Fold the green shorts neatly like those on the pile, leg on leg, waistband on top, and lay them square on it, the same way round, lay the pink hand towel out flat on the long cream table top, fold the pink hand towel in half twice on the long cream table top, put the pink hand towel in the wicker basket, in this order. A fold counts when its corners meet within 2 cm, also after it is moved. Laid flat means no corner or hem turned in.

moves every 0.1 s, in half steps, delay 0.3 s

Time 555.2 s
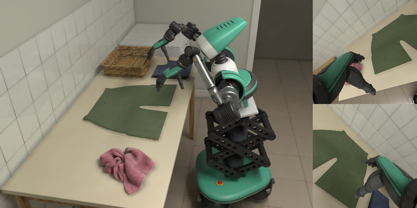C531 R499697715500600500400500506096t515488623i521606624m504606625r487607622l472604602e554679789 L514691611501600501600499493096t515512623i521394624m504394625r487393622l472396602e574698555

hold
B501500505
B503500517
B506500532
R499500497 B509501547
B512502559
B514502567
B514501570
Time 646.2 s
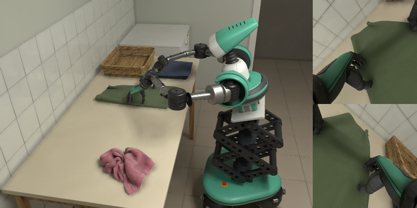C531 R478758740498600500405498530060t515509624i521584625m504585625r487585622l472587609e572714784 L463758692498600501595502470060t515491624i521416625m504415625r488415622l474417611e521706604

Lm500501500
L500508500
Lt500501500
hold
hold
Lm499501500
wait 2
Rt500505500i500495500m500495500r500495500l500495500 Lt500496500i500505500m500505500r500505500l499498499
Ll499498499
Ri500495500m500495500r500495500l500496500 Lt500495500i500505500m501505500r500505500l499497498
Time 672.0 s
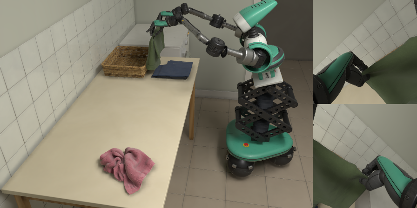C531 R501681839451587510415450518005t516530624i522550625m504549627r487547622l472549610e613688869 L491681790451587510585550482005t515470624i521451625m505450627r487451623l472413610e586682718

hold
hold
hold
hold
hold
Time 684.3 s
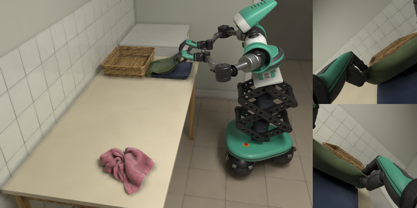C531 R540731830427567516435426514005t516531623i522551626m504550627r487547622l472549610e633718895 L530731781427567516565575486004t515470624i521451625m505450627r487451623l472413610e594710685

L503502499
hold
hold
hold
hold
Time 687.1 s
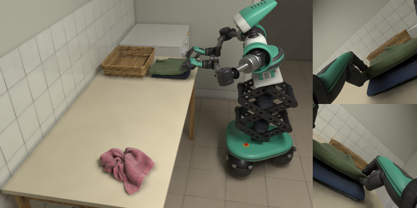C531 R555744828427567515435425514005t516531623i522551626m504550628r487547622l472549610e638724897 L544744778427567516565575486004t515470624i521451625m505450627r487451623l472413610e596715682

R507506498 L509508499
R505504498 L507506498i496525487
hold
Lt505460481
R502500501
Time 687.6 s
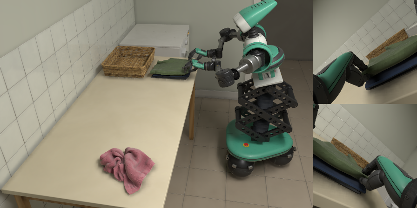C531 R558747827427567515435425514005t516531623i522551626m504550628r487547622l472549610e639726897 L548748777427567516565575486004t515470624i521451625m505450627r487451623l472413610e597717682

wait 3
Rt503535484i497478489m501488492r500502500l499502500 Lt505463484i497520490m500512493r500500499l501500500
Rt501519494i499495497m500502498r499511501l498510501 Lt502480493i499504497m499498497r499491500l500504501
Rt500498500i500514500m501515499r499520500l499520501 Lt501501499i500485500m498481500r500485500l501511500
Rt499490501i500520499m501517499r499520501l501521500 Lt500510501i499480500m498481499r499481499l502513499
Rt499486502i499518499m502517498r501511499l501512499 Lt500514502i499480499m499482499r500488499l501508499
Rr501507499l502507499 L500500500i499488499m500492499r501495499l500501499
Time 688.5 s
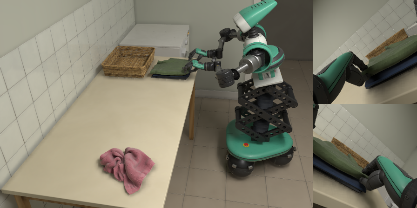C531 R558748827427567515435425514005t516532623i521552626m501552627r487550622l471552610e639726897 L548748777427567516565574486005t515468624i522449626m506448627r487448623l472414610e597717681

Rt500497500i500503500m501504499r501504499l501504499 Lt500503500i500497499m500498499r501496500
Li500501500m500501500
Ri500499500 Lt500499500
R502500501t500501500
hold
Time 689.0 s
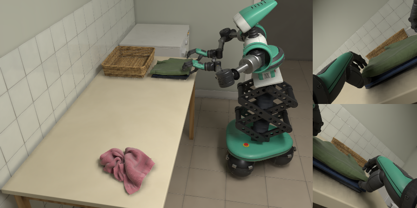C531 R558748827427567516435425514038t515520625i521573625m504573625r487571622l473573609e639726897 L548748777427567516565574486038t515480625i521427625m504427625r487430622l472425609e597717682

L502500501
R501500498
hold
L501500498
R502500501
hold
L502500501
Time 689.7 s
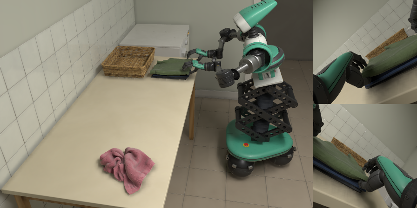C531 R559748827427567516435425514036t515522624i521572625m504572625r487572622l473575609e639727897 L548748777427567516565574486036t515479625i521428625m504428625r487428622l472425609e597718682

R502500501
hold
R501500498
hold
R500500500
hold
L500500500
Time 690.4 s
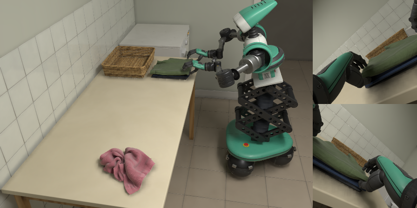C531 R559748827427567515435425514036t515522624i521572625m504572625r487572622l473575609e639727897 L548748777427567516565574486036t515479625i521428625m504428625r487428622l472425609e597718682

R500500500
hold
R500500500 L500500500
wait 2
R504500500499500497500 L504500500499500497500
R509500499498500493500 L509500499498500495500
R514500497499500491500e501490503 L514498497499500491500
R518498496498500489500e499488502 L518498496498500489500
R521498495497500486500 L521498495497500484500
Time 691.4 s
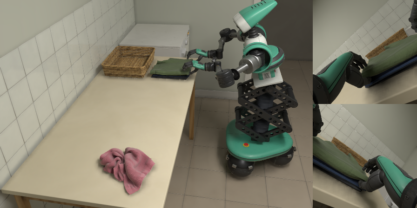C531 R559749827428567515434426514036t515522624i521572625m504572625r487572622l473575609e639727897 L548749777428567515566574486036t515479625i521428625m504428625r487428622l472425609e597718682

R520498497496500482500 L521500495496500482500
R514494497495500479500 L512496496495500479500
R507494498495500479500 L505492498495500479500e499478497
R503488499495500479500 L502488501497500480500e498474499
R500482500495500479500 L499484502497500480500
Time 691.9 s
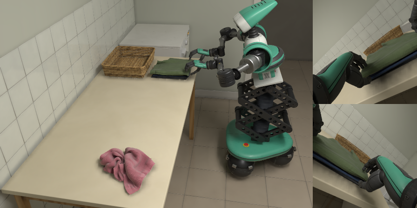C531 R564749826436576513426435516036t515522624i521572625m504572625r487572622l473575609e639724897 L554749776437576514574565484036t515479625i521428625m504428625r487428622l472425609e598716680

R497476501497500480500 L498476499495500479500
R497474501497500480500 L498474499495500479500
R497470501497500480500 L497470501495500479500
R496468500496500482500 L497468501496500482500
R493468502496500483500 L493468502497500484500
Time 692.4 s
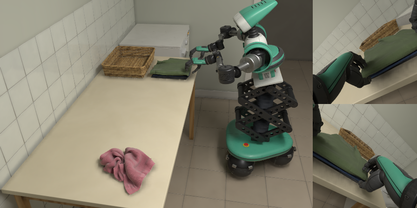C531 R565746826453588510414452518036t515522624i521572625m504572625r487572622l473575609e638720897 L555746776453587510586548482036t515479625i521428625m504428625r487428622l472425609e598710680

R489468502496500488500 L489470502498500489500
R486472503499500491500e489478496 L486470503499500491500
R483472504498500493500 L484472503498500493500
R482472504498500493500 L482472504498500493500
R480474503500500494500 L479472505498500493500e495480509
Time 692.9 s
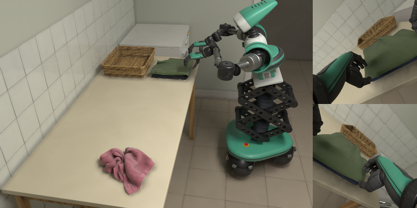C531 R564738826467594506408467520036t515522624i521572625m504572625r487572622l473575609e635715896 L554738776467594507592534480036t515479625i521428625m504428625r487428622l472425609e597705681

R479474505500500496500 L480474503498500495500
R479474505498500495500 L480474503500500496500
R479474505498500495500 L479474505500500496500
R479474505500500496500 L479476505500500496500
R479476505500500496500 L480476503500500496500
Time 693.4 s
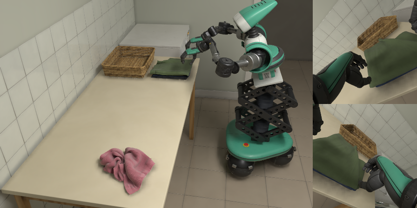C531 R559731827473596506406473520036t515522624i521572625m504572625r487572622l473575609e632711895 L549731777473596505594527480036t515479625i521428625m504428625r487428622l472425609e595701684

R480476503500500496500 L480474503500500496500
R482478502 L482476504500500496500
R486482503499500497500 L486482503499500497500
R490486503 L490488503
R493490502 L493490502
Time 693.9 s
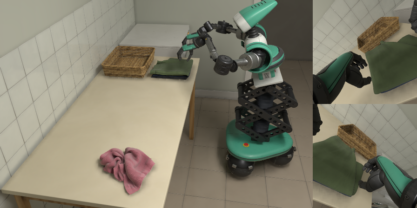C531 R554724828478598504405478520036t515522624i521572625m504572625r487572622l473575609e629708892 L543724778478597505595522479036t515479625i521428625m504428625r487428622l472425609e593698687

R496494500500500500500 L497494501501500498500
hold
L500500500500500500500
hold
Rt500502500i500498500m500498500r500497500l500497500
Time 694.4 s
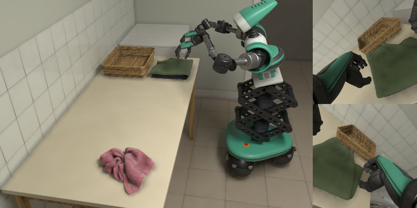C531 R551721829480598504404480520036t515522624i521572625m504572625r487572622l473575609e627707891 L540721779480598505596521479036t515479625i521428625m504428625r487428622l472425609e592697689

R494500498t500508500i500492500m500492500r500491500l500492500
R487502495t500511500i500489500m500489500r500489500l500489500
R480504490t500509498i500496499m500498500r500496500l500495500
R473504488500498500500t500499500i500499500m500499500r500498500
R465506485501496498500t500502500i500497500m500497500r500498500l500498500
R460508481t501512497i500492498m500495499
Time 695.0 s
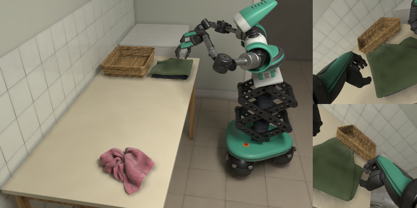C531 R550721828480598504404480520022t515528624i521565625m504565625r487565622l473567609e626707890 L540721779480598504596521479036t515479625i521428625m504428625r487428622l472425609e592697689

R458508480500496500500t500500501i500499500m500499500l500499500
R458508480t500501500i500499500m500499500l500499500e479496477
R458508482500496500500t501512496i500493498m500496499
R456508481500496500500t500499501i500500501m500499501
R456508481500496500500t500505499i500498500m500499500
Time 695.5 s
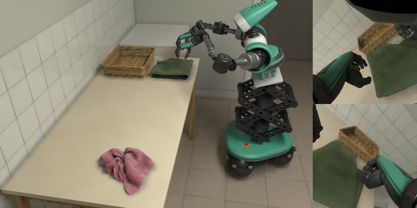C531 R539724823481598503403481517010t516536623i521560624m504562625r487561622l473564609e619707883 L540721779480598504596521479036t515479625i521428625m504428625r487428622l472425609e592697689

R458510482500496500500t499491503i500505502m500501501
R458510482500496500500
R458510482499496502500
R458512482500496500500
R458512482500494500500
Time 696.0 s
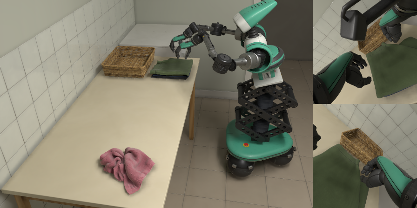C531 R528726819482598503403482514005t516539623i521558625m504560625r487561622l473563609e614707877 L540721779480598504596521479036t515479625i521428625m504428625r487428622l472425609e592697689

R458512482500494500500
R459516485500494500500
R461518485e486498469
R460520487e489498468
R461522490499498502500
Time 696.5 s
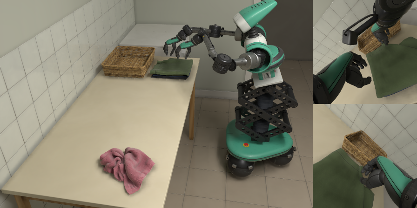C531 R516729814483598502402483509012t515533625i521561626m504560625r487561622l473563609e609708868 L540721779480598504596521479036t515479625i521428625m504428625r487428622l472425609e592697689

R463526490
R463530490
R465530491
R472536494
R481538499
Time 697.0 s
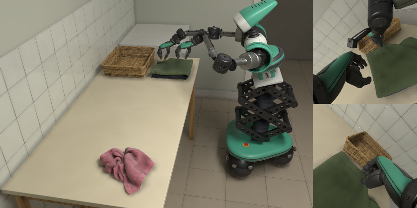C531 R504736810483599502402483507012t515533625i521561626m504560625r487561622l473563609e605709856 L540721779480598504596521479036t515479625i521428625m504428625r487428622l472425609e592697689

R491532512
R498524527
R504516540
R509506544
R510500542
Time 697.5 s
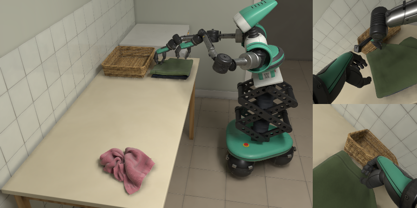C531 R498745810483598502402483507012t515533625i521561626m504560625r487561622l473563609e604712852 L540721779480598505596520479036t515479625i521428625m504428625r487428622l472425609e592697689

R508498535
R505498526e507494522
R504500517
R501498509
hold
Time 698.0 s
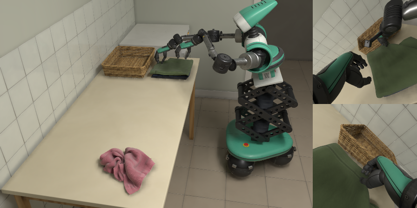C531 R500747821482598501402482507012t515533625i521561626m504560625r487561622l473563609e606715861 L540721779480598505596521479036t515479625i521428625m504428625r487428622l472425609e592697689

hold
hold
R502502501
R502506501
R500508500
R500508500
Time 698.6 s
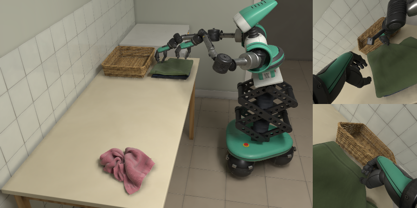C531 R500747823482598501402482507012t515533625i521561626m504560625r487561622l473563609e607714863 L540721779480598505596521479036t515479625i521428625m504428625r487428622l472425609e592697689

R502508501t499500499
R501508503
R499508502
R499510502
R500510500t499499500
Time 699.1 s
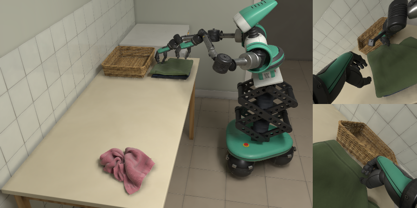C531 R501749823482598501402482507012t515533624i521561626m504560625r487561622l473563609e607715863 L540721779480598505596520479036t515479625i521428625m504428625r487428622l472425609e592697689

R502510501
R502510501498500499500
R499510502t499499501
R499508502
hold
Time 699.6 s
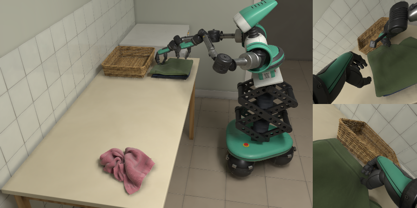C531 R501751823482598502402482507012t515533624i521561626m504560625r487561622l473563609e607716863 L540721779480598505596521479036t515479625i521428625m504428625r487428622l472425609e592697689

hold
R500496500t499496501i500502500m500503500r500503500l500503500
R500488500t499489501i500508500m500508500r500508500l500508500
R502476501t499482500i500513500m500514500r500513500l500512500
R504464501502502501500t499475499i500517500m500516500r500512500l500515500
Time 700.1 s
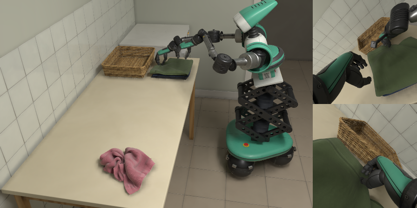C531 R501752823483599501402483507012t515533624i521561626m504560625r487561622l473563609e608717863 L540721779480598505596521479036t515479625i521428625m504428625r487428622l472425609e592697689

R507454505502504501500t500478498m500512500r500512500l500512500
R512448507500504500500t500491499m500507500
R523454517500506500500t500502500
R533462525500506500500t500507501
R538470529500506500500e521486542
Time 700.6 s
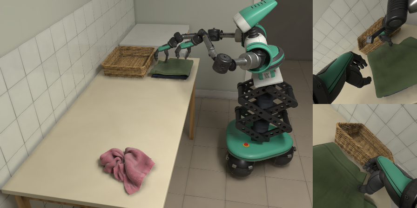C531 R502744824483598502402483509057t515507624i521579626m504579625r487578622l472581609e607714863 L540721779480598505596520479036t515479625i521428625m504428625r487428622l472425609e592697689

R537474531501506498500
R539474532501504498500
R539476532500504500500 L501500498
R539476532500504500500
R539476532501504498500
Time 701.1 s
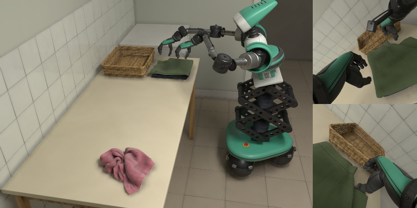C531 R512734832483598503403483514052t515513625i521580626m504580625r487580622l472582609e613710875 L540721779480598505596521479036t515479625i521428625m504428625r487428622l472425609e592697689

R541476533501504498500
R541478533500504500500
R539478532498504499500
R539480532
R534480528501502498500
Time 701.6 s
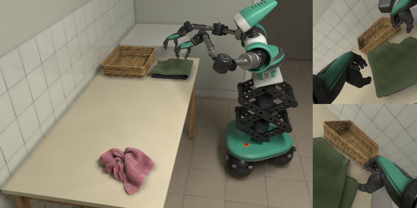C531 R523728841482598504403482518052t515513625i521580626m504580625r487580622l472582609e621709885 L540721779480598505596520479036t515479625i521428625m504428625r487428622l472425609e592697689

R530484522501502498500e522488521
R522488515500502500500
R515492512500502500500
R508494507
hold
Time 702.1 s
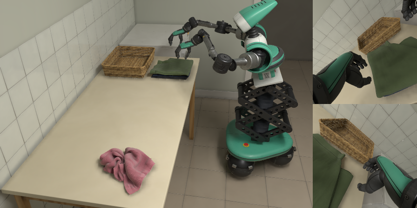C531 R531724847483598504404483520052t515513625i521580626m504580625r487580622l472582609e627708890 L540721779480598505596520479036t515479625i521428625m504428625r487428622l472425609e592697689

hold
hold
L494500504t500494500i500505500m500505500r500506500l500505500
R500498500 L488502508t500488500i500510500m500511500r500511500l500511500
L482504513498502499500t500494499i500506500m500505500r500505500l500506500
L477506517499502497500t501489497i500505499m500503499r500505499l500506500
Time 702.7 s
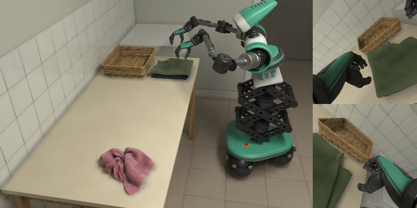C531 R533723848483598504404483521052t515513625i521580626m504580625r487580622l472582609e628707892 L540721779480598505596521479036t515479625i521428625m504428625r487428622l472425609e592697689

L470508523t500499500i500501500m500502500e486498525
L464510527501502498500t500499501i500503501m500504501r500503500l500503500e487494529
L462508528501504498500t499501502m500503501e486498531
L462508526t501489497i500506499m500503499
L462514526499502497500t500499500i500501500m500501500
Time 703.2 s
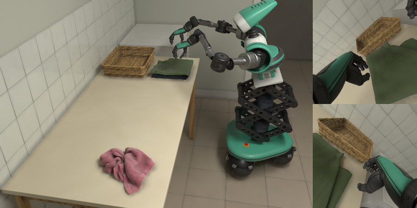C531 R532723849483598504404483521052t515513625i521580626m504580625r487580622l472582609e628707892 L534723784482598504596519478016t515467624i521437625m504437625r487438621l472436609e590697694

L460510528499502497500
L462510528498504499500
L462510526498504499500
L463512525501502498500
L463512525501502498500
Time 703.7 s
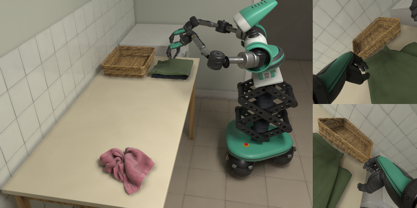C531 R532723849483598504404483521052t515513625i521580626m504580625r487580622l472582609e628707892 L523726792485599504596516475011t515466624i521439626m504440626r487439622l472436609e586698703

L462514526499504497500
L462516526499504497500
L463518525501504498500
L464518523
L464518523500500500500e495502543
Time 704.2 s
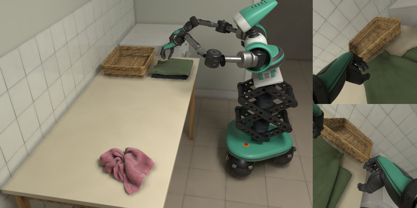C531 R532723849483598504404483521052t515513625i521580626m504580625r487580622l472582609e628707892 L513729799487599503595513472012t515467625i521439626m504440626r487439622l472436609e583699714

L464520523e496502545
L464522521e498508544
L465524519e501510543
L470530517
L475536514
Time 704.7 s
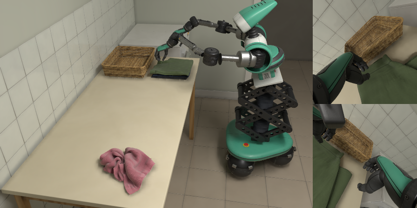C531 R532723849483599504404483521052t515513625i521580626m504580625r487580622l472582609e628707892 L503735805489599503595512471012t515467625i521439626m504440626r487439622l472436609e581701726

L484534509
L494532504
L500524500
L500516500
L500508500
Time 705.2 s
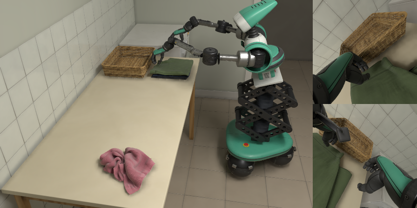C531 R532723849483599504404483521052t515513625i521580626m504580625r487580622l472582609e628707892 L496744809489599503595512471012t515467625i521439626m504440626r487439622l472436609e582705736

hold
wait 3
L501502498
hold
L500504500
L502504501
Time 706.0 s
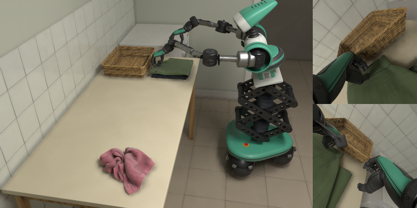C531 R532723849483598504404483521052t515513625i521580626m504580625r487580622l472582609e628707892 L496747809488599503595512471012t515467625i521439626m504440626r487439622l472436609e581707736

L502504501
L501502498
L500502500
L500504500
L502504501
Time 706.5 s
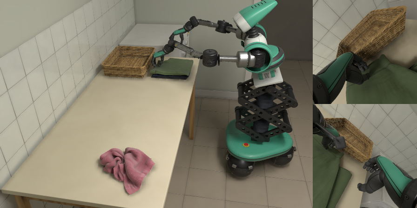C531 R532723849483598504404483521052t515513625i521580626m504580625r487580622l472582609e628707892 L496748809488599503595512471012t515467625i521439626m504440626r487439622l472436609e581707735

L503504499
L501504498
L500504500
L500504500
L500504500
